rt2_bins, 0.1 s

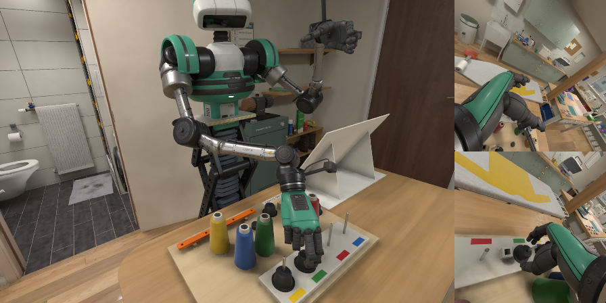R 616 -194 64, 8 -3 -100, 83 -55 8, 47, tips 15 16 124, 23 78 126, 7 78 125, -10 41 64, -21 39 58. L 468 25 531, 16 -94 -29, -98 -18 4, 96, tips 15 12 123, 21 -106 124, 4 -106 125, -13 -107 122, -28 -104 102. Base. Camera 842 -545 464, -78 51 -36, 56 83 -5

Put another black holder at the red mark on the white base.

0 125 129 140 130 127 128 124 128 128 128 128 128 128 128 128 128 128 128 129 128 127 128 128 128 128 128 128 128 0 128 128 128 128 128 128 128 128 128 128 128 128 128 128 128 128 128 128
